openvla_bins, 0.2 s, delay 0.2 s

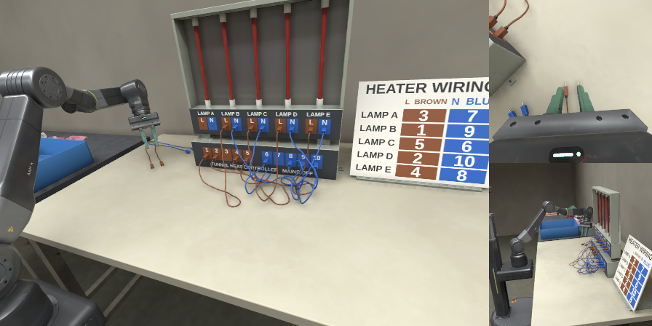R -377 -75 955, 28 96 7, -88 28 -39, 27. Base. Camera 430, -9 -89 -45

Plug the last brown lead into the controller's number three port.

130 131 134 128 128 128 63 128 128 128
